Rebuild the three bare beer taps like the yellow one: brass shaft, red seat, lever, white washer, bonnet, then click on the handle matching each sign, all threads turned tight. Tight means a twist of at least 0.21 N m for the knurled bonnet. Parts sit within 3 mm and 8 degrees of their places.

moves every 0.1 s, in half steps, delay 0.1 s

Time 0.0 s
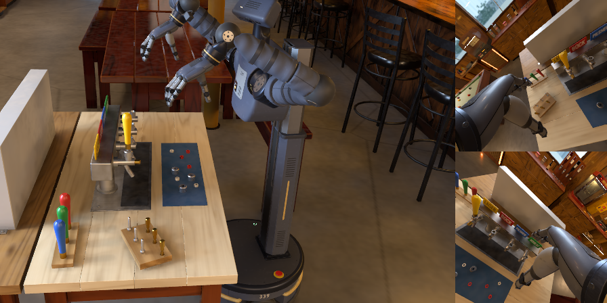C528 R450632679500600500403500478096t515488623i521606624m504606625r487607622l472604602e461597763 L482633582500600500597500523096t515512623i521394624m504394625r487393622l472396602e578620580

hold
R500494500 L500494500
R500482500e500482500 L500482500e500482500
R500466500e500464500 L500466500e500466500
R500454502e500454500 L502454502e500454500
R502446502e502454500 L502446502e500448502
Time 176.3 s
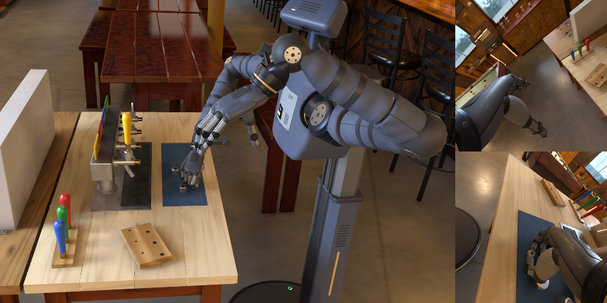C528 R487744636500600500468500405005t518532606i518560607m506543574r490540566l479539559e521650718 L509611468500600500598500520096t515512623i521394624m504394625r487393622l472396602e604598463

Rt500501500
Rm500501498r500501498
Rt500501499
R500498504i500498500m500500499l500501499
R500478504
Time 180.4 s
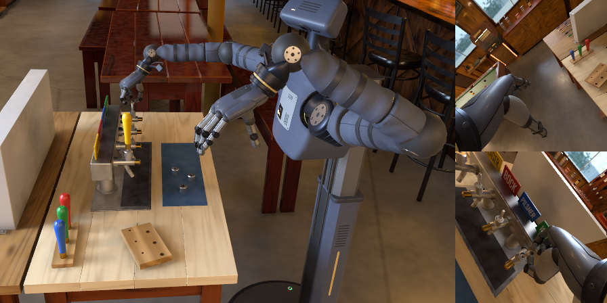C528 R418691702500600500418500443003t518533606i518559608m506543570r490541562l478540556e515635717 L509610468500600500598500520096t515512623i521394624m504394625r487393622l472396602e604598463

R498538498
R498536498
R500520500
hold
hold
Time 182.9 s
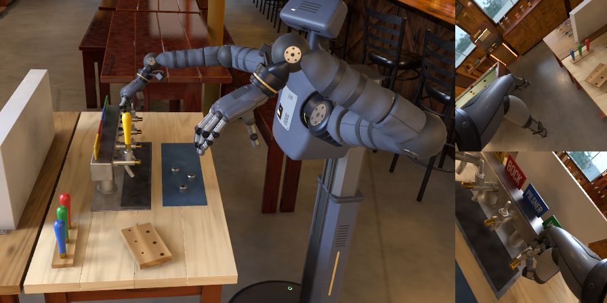C528 R418699701500600500418500443014t517526606i517567608m506543571r490541563l478540556e514637717 L509611468500600500598500520096t515512623i521394624m504394625r487393622l472396602e604598463

R500500500t500502500r500500502
R500490500m500500501
R500474500l501499501
R500456500
R500446500
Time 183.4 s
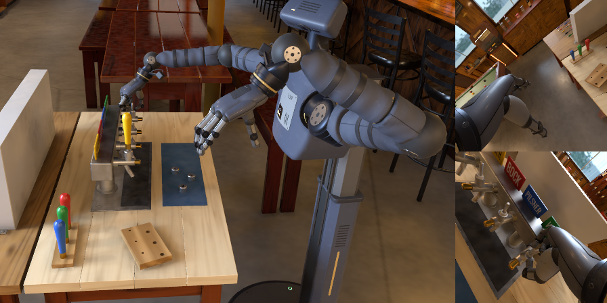C528 R418696702500600500418500443014t517526606i517568608m506543574r491541565l478540559e514637717 L509611468500600500598500520096t515512623i521394624m504394625r487393622l472396602e604598463

R500446500
R500456500
R500470500
hold
hold
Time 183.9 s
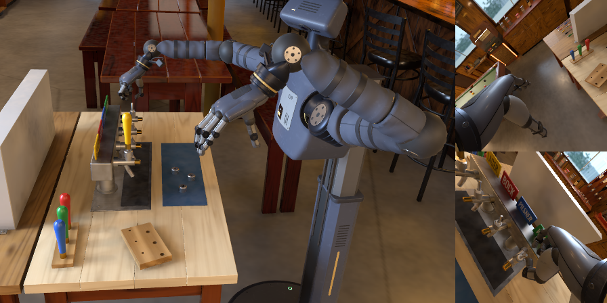C528 R418684702500600500418500443014t517526606i517568608m506543574r491541566l479539559e515634718 L509611468500600500598500520096t515512623i521394624m504394625r487393622l472396602e604598463

hold
Rt500499501i500501502m500500501
Rt501494509i500508511m499501512
Rt500480517i501523517m498513534
Rt499469516i503532513m499544547
Rt501469508i506527505m501558538
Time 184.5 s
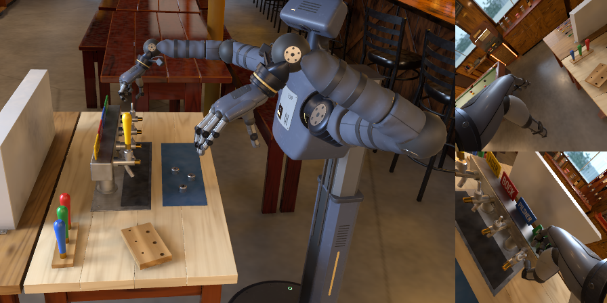C528 R418684702500600500418500443027t518519616i517578620m506544589r491541566l479539559e515634718 L509611468500600500598500520096t515512623i521394624m504394625r487393622l472396602e604598463

Rt498481501i506514500m502548517
Rt498491498i504505499m502526502
hold
Rm500504499
R511494491t500510501i500492500m500492499
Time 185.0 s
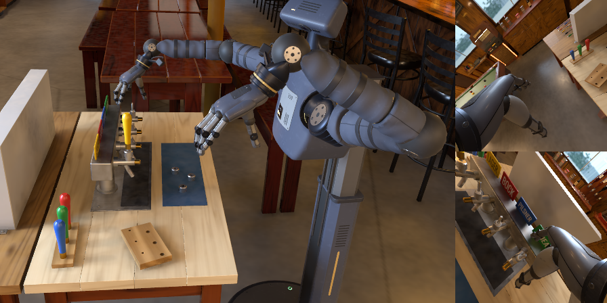C528 R418684702500600500418500443096t515488623i524604625m507605626r491541566l479539559e515634718 L509611468500600500598500520096t515512623i521394624m504394625r487393622l472396602e604598463

R528486475t500516502i500488501m500489500
R550490456500498500500t500515501i500488500m500488500
R568506440500496500500t500511500i500489500m500488500
R579526431500496500500t500510500i500489500m500488500
R579544431498494500500t500512500i500488500m500488500
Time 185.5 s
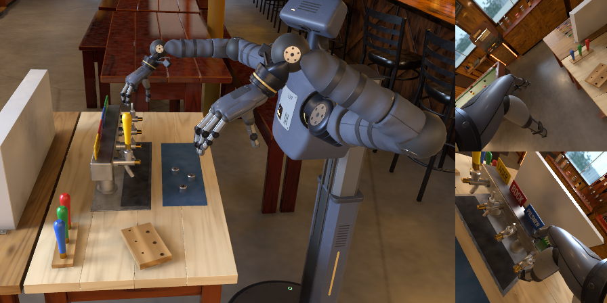C528 R427683693500600500419500442071t515505625i524590625m507592625r491541566l479539559e523631722 L509611468500600500598500520096t515512623i521394624m504394625r487393622l472396602e604597463

R577554433498494498500t500510500i500490500m500488500
R572562434498494498500t500503500i500499500m500499500
R570564436500494500500i500497500m500498500
R570568438500494500500t500500499m500498500
R566572442t500507499i500494499m500494499r499500499l500500499
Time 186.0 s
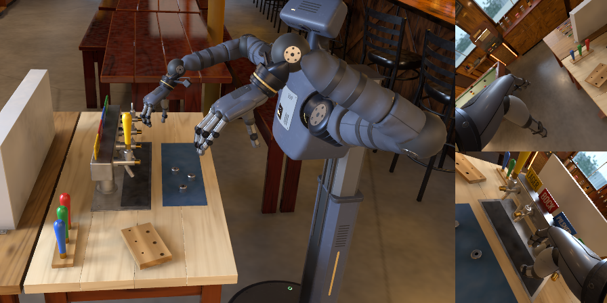C528 R447697675500600500422500438050t515515625i524579626m507581625r491541566l479539559e533629726 L509611468500600500598500520096t515512623i521394624m504394625r487393622l472396602e604597463

R561580445498496500500t500501500i500499500m500499500r500500501l500500501
R555586451498494500500t500506500i500497500m500497500r500500499l500500499
R546588458500494500500t500499500i500501500m500500501r500500501l500500501
R535580467i500501500
R524564480500498500500m500501500e477520490
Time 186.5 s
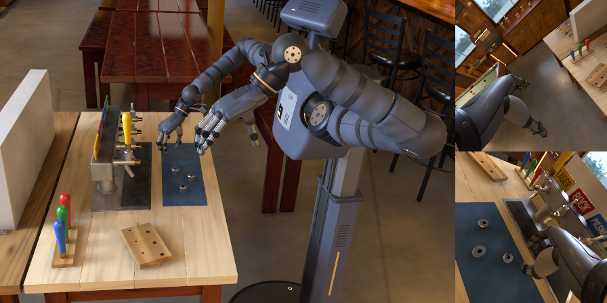C528 R463719662500600500424500435040t515520624i524574625m507575625r490541565l479539559e532633726 L509611468500600500598500520096t515512623i521394624m504394625r487393622l472396602e604598463

R513542491
R502518496
hold
hold
hold
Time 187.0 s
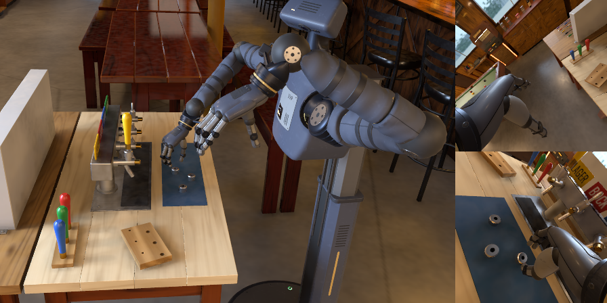C528 R466729659500600500425500434043t515518624i524576625m507576625r490540566l479539560e529636724 L509611468500600500598500520096t515512623i521394624m504394625r487393622l472396602e604598463

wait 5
R500498502
hold
hold
hold
R498520500t500502500i500499500m500499500
R498540500t500507499i500496499m500496499r500500498l500500499
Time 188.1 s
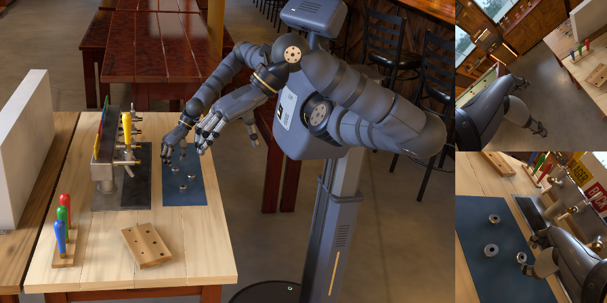C528 R466729659500600500425500434043t515518624i524576625m507576625r490540566l479539560e529636724 L509611468500600500598500520096t515512623i521394624m504394625r487393622l472396602e604598463

R500550498t500502500i500499500m500499500r500499500l501500500
R500542500t500507499i500496499m500496499r500500499l500500499
R500526500t500497501i500501501m500500501r500500501l500500501
hold
Rt500496501
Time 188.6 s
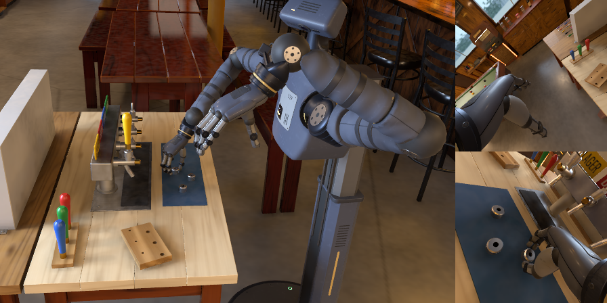C528 R466739659500600500425500434036t515522624i524573625m507573625r490540566l479539559e526641722 L509611468500600500598500520096t515512623i521394624m504394625r487393622l472396602e604598463

hold
Rt500505500i500494500m500495500
Rt500506500m500494500
Rt500506500i500493500m500494500
Rt500505500i500493500m500494500
Rt500505500i500493500m500494500
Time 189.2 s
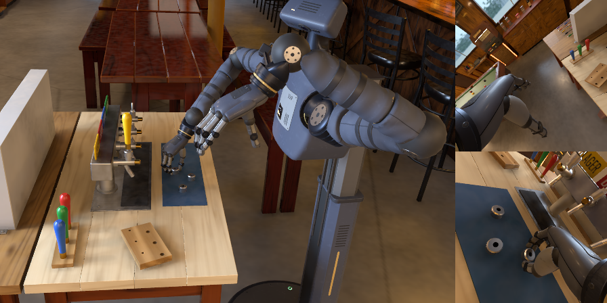C528 R466738659500600500425500434029t515525625i524569626m507568626r490540566l478539560e526641722 L509611468500600500598500520096t515512623i521394624m504394625r487393622l472396602e604598463

Rt500500499i500498500m500494500
Rt500503499i500497499m500498499
Rt501509498i499495498m500497498r500500499l500500499
Rt501515497i499493498m499496498r500500497l501500497
Rt501513497
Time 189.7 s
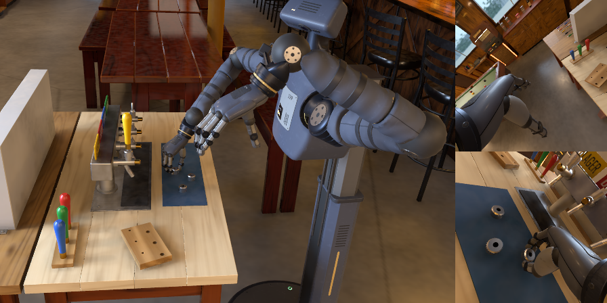C528 R466738659500600500425500434024t515525624i524564626m507564626r490540566l478539560e526641722 L509611468500600500598500520096t515512623i521394624m504394625r487393622l472396602e604598463

R500496500r500500497
R500476500m500495498r500500497l501500497
R496452500
R484432495500498500500t501512497i499493498r500500497
R473420487500496500500r500500497l500500498
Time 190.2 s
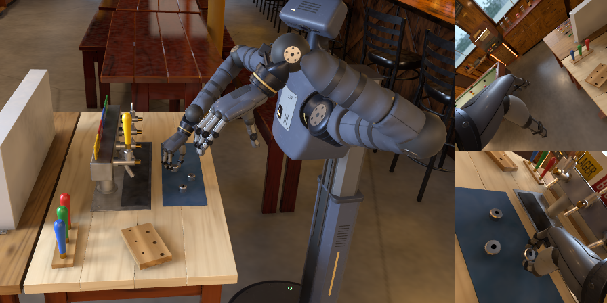C528 R465734659500600500425500434022t515527624i524565626m506564626r490540561l479539555e527639723 L509611468500600500598500520096t515512623i521394624m504394625r487393622l472396602e604598463

R460410480500494500500i499492498l500500498
R452404477500492498500t501514497m500494498r500501497l500500498
R448402477500490498500t501515496i498491497m500493497l500501498
R446402477500490500500
R446402475500492500500r499501499
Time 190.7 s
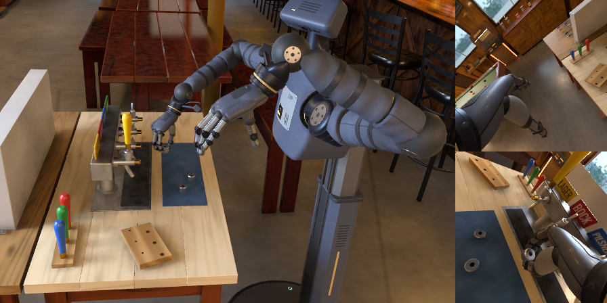C528 R455710654500600500429500430022t515527624i524564626m506564625r491541558l479540552e525634723 L509611468500600500598500520096t515512623i521394624m504394625r487393622l472396602e604598463

R446402475500492500500i499492498l500501499
R442404475500490500500
R438408474500490500500m500494498r500502499l500501499
R432418472500492500500e439490462
R429434469500494500500e436488456
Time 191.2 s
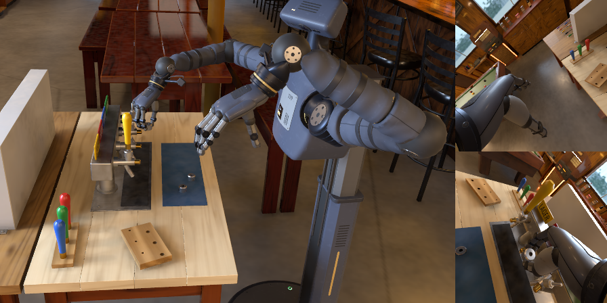C528 R440684647500600500436500424022t515527624i524564626m506564625r490542556l478541551e515633718 L509610468500600500598500520096t515512623i521394624m504394625r487393622l472396602e604598463

R438464472500496500500
R456490480
R477500490500498502500
R492500497
hold
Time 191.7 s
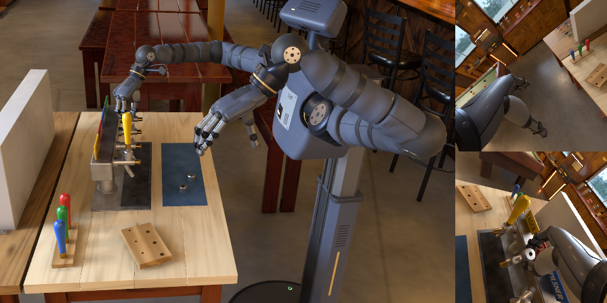C528 R426675641501600500439500421022t515527624i524564626m506564625r490543556l478542551e503632709 L509611468500600500598500520096t515512623i521394624m504394625r487393622l472396602e604598463

hold
hold
hold
hold
hold
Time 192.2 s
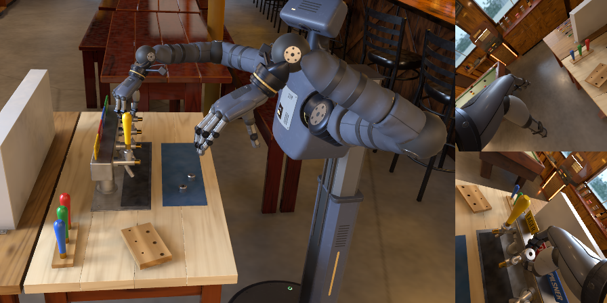C528 R426675641500600500439500421022t515527624i524564626m506564625r490543556l478542551e503632709 L509611468500600500598500520096t515512623i521394624m504394625r487393622l472396602e604598463

R502518502
R500536502
R500546502
R500546500
R500536500
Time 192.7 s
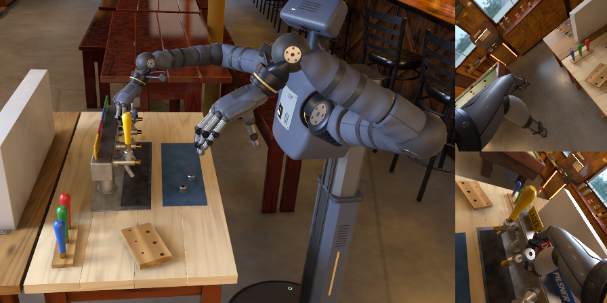C528 R426683642500600500439500421022t515527624i524564626m506564625r490543556l478542551e503635709 L509611468500600500598500520096t515512623i521394624m504394625r487393622l472396602e604598463

R502526500
R500518500
R500518500
R500518500
R500520500
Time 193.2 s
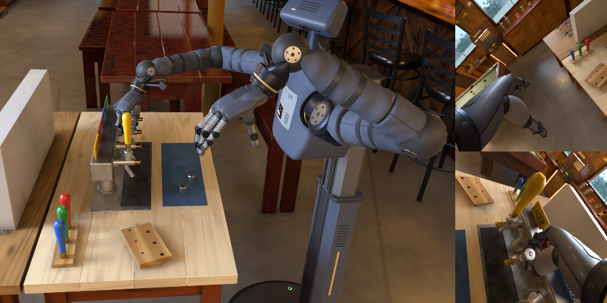C528 R426690642500600500439500421022t515527624i524564626m506564625r490543556l478542551e503637708 L509611468500600500598500520096t515512623i521394624m504394625r487393622l472396602e604598463

R500526500
R502528500
R502518500
hold
hold
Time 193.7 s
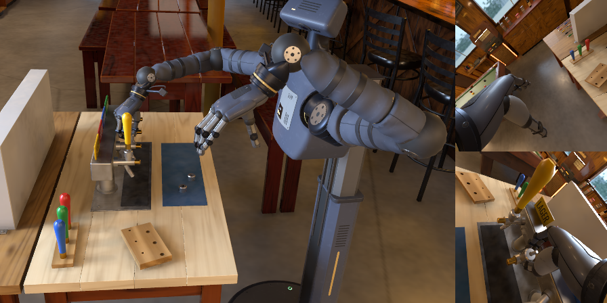C528 R426695642500600500439500421022t515527624i524564626m506564625r490543556l478542551e503639708 L509611468500600500598500520096t515512623i521394624m504394625r487393622l472396602e604597463

R505504516t501508499i499495499m500497499
R501504530t501500500i500499500m500499500
R477504534t500497500i500500499m500500499e496496498
R460502524t499494500i499499499m500500499e478494482
R491500485t499494500i498498499m500504500e483496486
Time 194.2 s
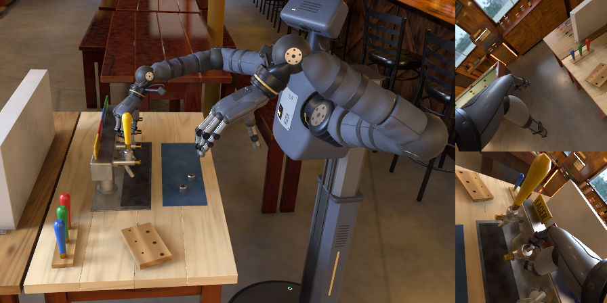C528 R423695645500600500439500421025t516527624i525570626m506565625r490543556l478542551e503639708 L510611467500600500598500520096t515512623i521394624m504394625r487393622l472396602e604598463

R541496448t500494500i499505500m500508500r500499502l500499501
R572496456t500497500m500506500r500497503l501498505
R569496494r500499505l500499504
R514498541r500499503l501498504
R456500568r500500502l500499505
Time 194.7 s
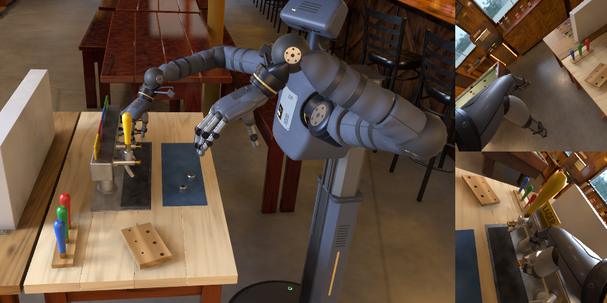C528 R434694640499600500439500421037t515521624i524573626m507572625r490541560l478540555e506637711 L509611468500600500598500520096t515512623i521394624m504394625r487393622l472396602e604597463

R423504551i500500499r500500502
R426506517i500499499m497487498r500500502
R481504470i498491499r500500502
R540498439i499497500m500499500r500500502l501500501e498492500 L502498504
R574496455i500499500r500500502
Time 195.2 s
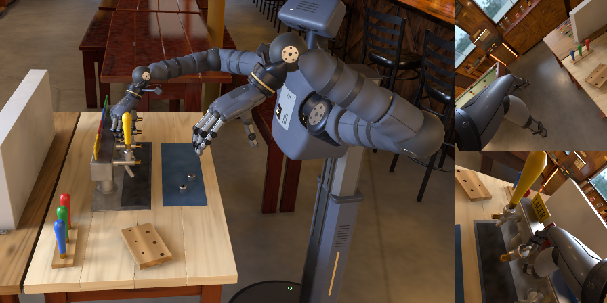C528 R424695643501600500439500421036t515521624i524572625m506572625r490541563l478539559e502639707 L508611469500600500598500520096t515512623i521394624m504394625r487393622l472396602e604598463

R569496496r500500502 L507500495
R514500543
R453502570r500499502
R421504551
R424508517m497487498 L493500505
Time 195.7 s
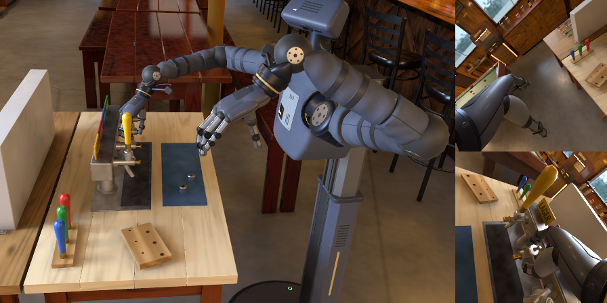C528 R428694645500600499440499420044t515521624i526579626m508582627r490540566l479539560e507637711 L510611467500600500598500520096t515512623i521394624m504394625r487393622l472396602e604598463

R480506472i497491499m499494498
R542498440i499498500m499499500e498492500
R574494455m500501500
R567494494
R512500543
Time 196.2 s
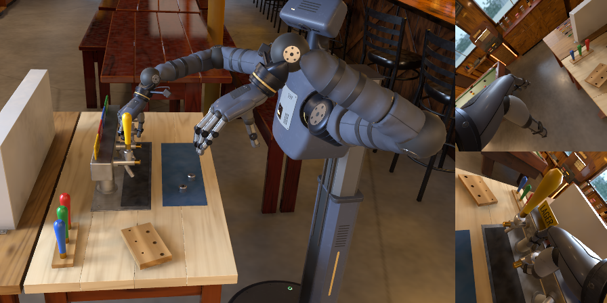C528 R432694639500600500439500421036t515521624i524572625m506572625r490540566l479539560e504637709 L509611468500600500598500520096t515512623i521394624m504394625r487393622l472396602e604597463

R453504570
R423506551
R426508517m497487498
R481504470i498491499
R542498440i499498500m500499500e500490502
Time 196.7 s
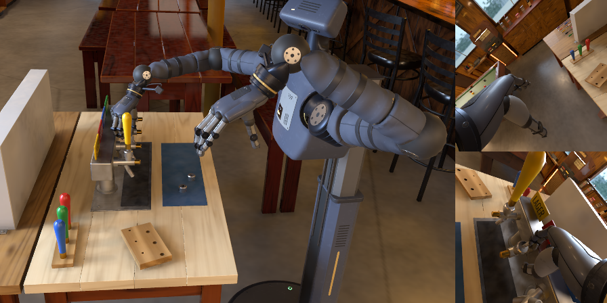C528 R421695646500600500439500421036t515521624i524573625m507572625r490540566l479539560e503639708 L509611468500600500598500520096t515512623i521394624m504394625r487393622l472396602e604598463

R574496455m500501500
R567494494i500501500
R514500543
R455504570
R421504551
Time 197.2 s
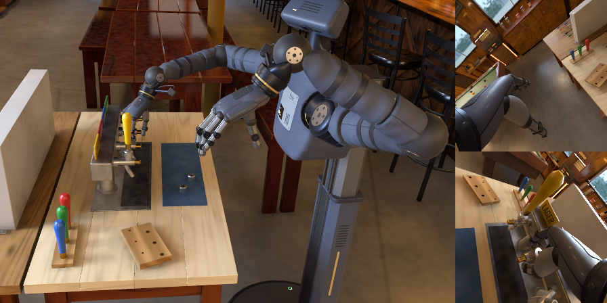C528 R433694643500600499439499420040t515521624i523573625m509579626r490540566l479539560e507637712 L510611468500600500598500520096t515512623i521394624m504394625r487393622l472396602e604598463

R426508517m497487498
R481506470i498491499m499494499
R542500440i500497500m500499500
R574494455i500499500e522486522
R569496494
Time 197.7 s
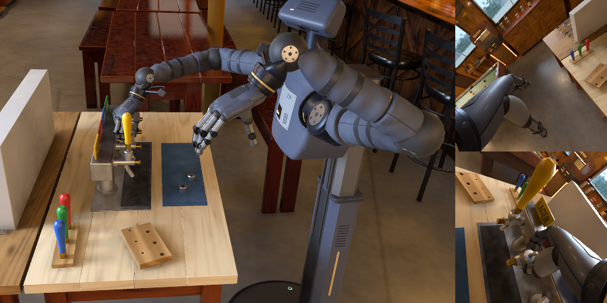C528 R428695639500600500439500421036t515521624i524572625m506572625r490540566l479539560e502638708 L509611469500600500598500520096t515512623i521394624m504394625r487393622l472396602e604598463

R512498543i500501500
R453504570
R421506551
R421508525m497487498
R451504506i498491499m499495499
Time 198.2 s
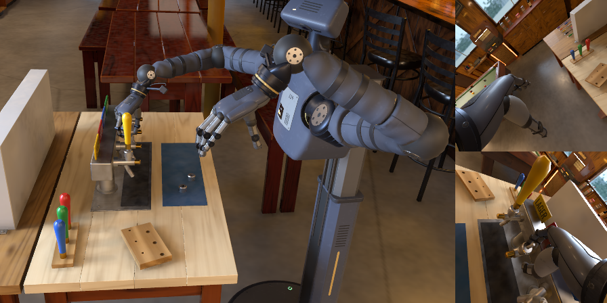C528 R424695647500600500439500421039t515521624i525577626m507574626r490540566l479539560e505637710 L509611467500600500598500520096t515512623i521394624m504394625r487393622l472396602e604598463

R484498501i499497500m500499500
R498498500i500499500m499504501
hold
Ri500501500m499503501
Rm500504501
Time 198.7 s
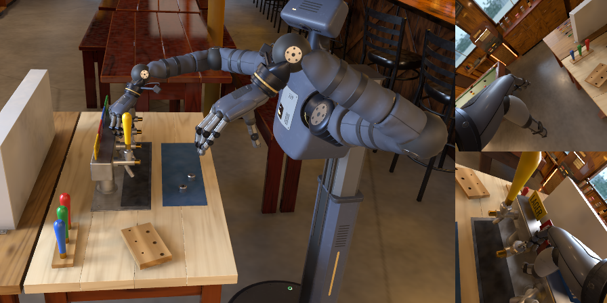C528 R420695647500600500439500421035t515521624i524572625m506570624r490540566l479539560e501638706 L509611468500600500598500520096t515512623i521394624m504394625r487393622l472396602e604598463

R514500481
R543500448m500506502
R568500442m500503501e513486515
R574500477m500499500
R542498522
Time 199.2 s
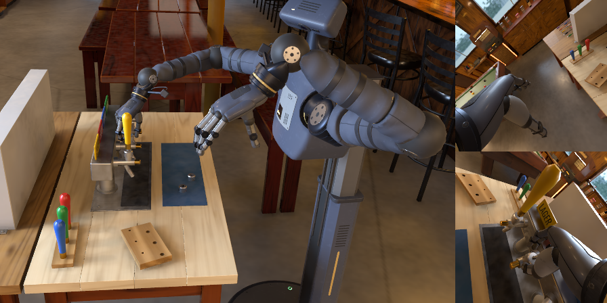C528 R430695638500600500439500421038t515521624i524573625m506575626r490540566l479539560e503637708 L509611468500600500598500520096t515512623i521394624m504394625r487393622l472396602e604598463

R484500563
R440504563
R418506537m498491498
R450506495i498492499m499489497
R513502449m500497499 L497498506
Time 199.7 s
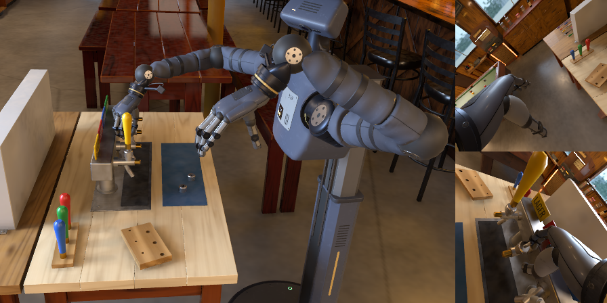C528 R422695647500600500439500421038t515521624i524575626m506573625r490540566l479539560e503637709 L509611468500600500598500520096t515512623i521394624m504394625r487393622l472396602e604598463

R561496443i500499500m500500501
R579494473m500501501
R545498518m500501500
R482502561e511490511
R434504562
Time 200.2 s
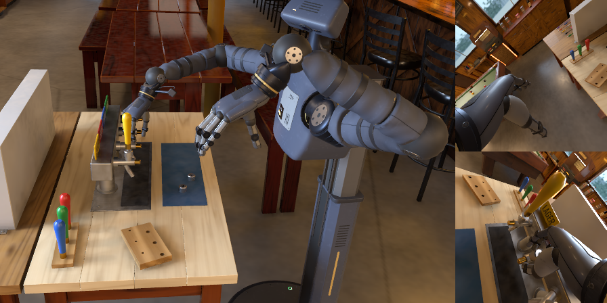C528 R434694641500600500439500421037t515521624i524572625m507574626r490540566l479539560e507637712 L510611468500600500598500520096t515512623i521394624m504394625r487393622l472396602e604597463

R414504540
R450506497m498489498
R515502449i499495499m499497499
R562498441m500499500
R577494471m500501500 L509500495
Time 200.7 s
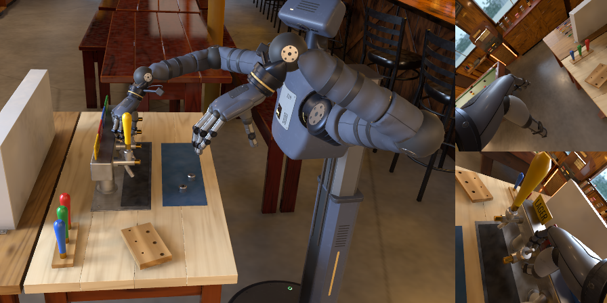C528 R426695641500600500439500421036t515521624i524572625m506571625r490540566l479539560e502637707 L508611469500600500598500520096t515512623i521394624m504394625r487393622l472396602e604597463

R544498520i500501500
R482502563
R436504562
R414506540m498492499e461506466
R448508497i498494500m499488498e465500469
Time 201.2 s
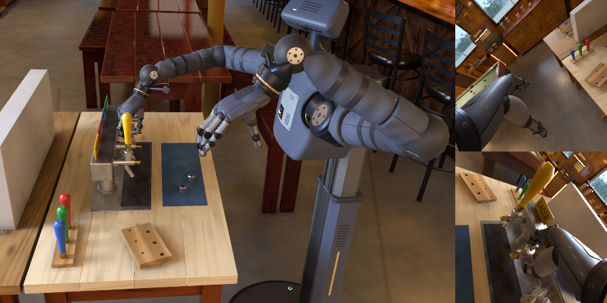C528 R426694646500600499440499420042t515521624i526580626m507577626r490540566l479539560e506637711 L510611467500600500598500520096t515512623i521394624m504394625r487393622l472396602e604598463

R513502449i498494500m500497500 L497498506
R562498441i499498500m500500501
R577494473m500502501
R544496520i500501500
R482502563
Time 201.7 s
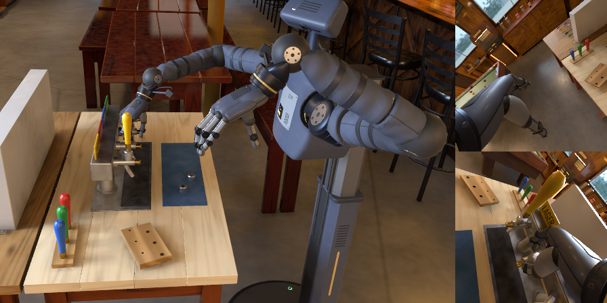C528 R433694639499600500439500421036t515521624i523572625m506572626r490540566l479539560e505636710 L509611468500600500598500520096t515512623i521394624m504394625r487393622l472396602e604597463

R436504562
R414506538m498492498
R448506495i498493499m498488497e465502469
R513502449m499497499e485490489
R561498443m499500500e509488511 L504498500
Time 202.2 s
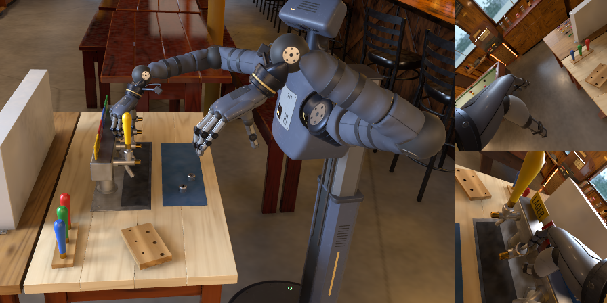C528 R422695644500600500439500421036t515521624i524573625m506571625r490540566l479539560e502637707 L508611468500600500598500520096t515512623i521394624m504394625r487393622l472396602e604598463

R579496473e531492529
R545496518i500501500m501501500
R482500563
R434504562
R414506538
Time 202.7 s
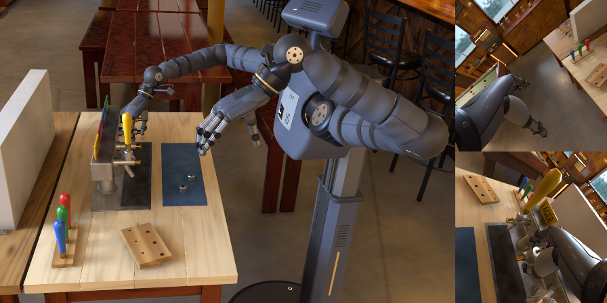C528 R431694644500600499440499420042t515521624i524573625m511584627r490540566l479539560e507635712 L510611468500600500598500520096t515512623i521394624m504394625r487393622l472396602e604597463

R444506499i498496500m497487498
R511506451i498495500m499497500
R559498445i500499500
R579494473m500502500
R545496518m500501500e531486529
